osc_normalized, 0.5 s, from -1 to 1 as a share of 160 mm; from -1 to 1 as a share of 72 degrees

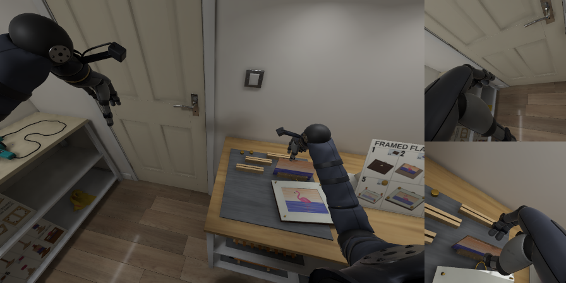R 497 -498 175, -1 0 -100, 80 -60 -1, 30, tips 15 25 124, 24 69 125, 6 70 125, -10 40 66, -21 39 60. L 609 142 441, 0 0 -100, -100 0 0, 96, tips 15 12 123, 21 -106 124, 4 -106 125, -13 -107 122, -28 -104 102. Base. Camera 131 -24 686, 72 -21 -66, -28 -96 0

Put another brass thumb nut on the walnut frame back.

[0.730, 0.244, -0.225, -0.002, 0.004, 0.242, 0.37, 0.000, 0.000, 0.000, 0.000, 0.000, 0.000, 0.000, 0.000, 0.000, 0.000, 0.000, 0.000, 0.000, 0.000, 0.000, 0.000, 0.000, 0.000, 0.000, 0.000, 0.000, -1.00, 0.000, 0.000, 0.000, 0.000, 0.000, 0.000, 0.000, 0.000, 0.000, 0.000, 0.000, 0.000, 0.000, 0.000, 0.000, 0.000, 0.000, 0.000]
